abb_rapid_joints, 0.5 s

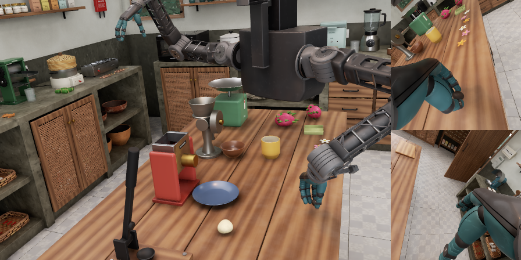R joints 23 88 34 102 92 -110 12, 355 -521 1380, 0 0 -100, 100 0 0, 96, tips 15 -12 123, 21 106 124, 4 106 125, -13 107 122. L joints 63 88 -91 111 116 -75 -113, 299 387 890, -1 0 -100, 58 81 0, 15, tips 15 -31 124, 21 -61 125, 3 -60 125, -13 -55 122. Torso joints 393. Base. Camera 1183 969 1548, -56 -75 -35, -77 63 -9
T_ROB_R: MoveAbsJ [22.9,87.8,34.2,102.2,92.2,-110.1,11.7], vmax, fine, tool0;
T_ROB_R: g_MoveTo 96.0;
T_ROB_R: Set_thumb [14.9,-12.0,123.1];
T_ROB_R: Set_index [21.1,105.7,124.2];
T_ROB_R: Set_middle [3.9,106.3,125.3];
T_ROB_R: Set_ring [-12.6,106.7,121.6];
T_ROB_L: MoveAbsJ [62.7,87.7,-91.2,110.7,115.9,-75.2,-113.3], vmax, fine, tool0;
T_ROB_L: g_MoveTo 15.4;
T_ROB_L: Set_thumb [14.9,-30.6,124.5];
T_ROB_L: Set_index [20.9,-61.4,125.3];
T_ROB_L: Set_middle [3.4,-60.5,125.2];
T_ROB_L: Set_ring [-12.5,-55.0,121.6];
Set_torso [392.5];
Set_base [0.0,0.0,0.0];

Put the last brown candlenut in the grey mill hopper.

T_ROB_L: MoveAbsJ [67.1,80.6,-84.3,120.4,116.9,-77.1,-93.3], vmax, fine, tool0;
T_ROB_L: g_MoveTo 0.5;
T_ROB_L: Set_thumb [15.0,-35.6,123.4];
T_ROB_L: Set_index [20.5,-57.4,124.4];
T_ROB_L: Set_middle [3.6,-58.7,124.5];
T_ROB_L: Set_ring [-12.6,-54.9,121.6];
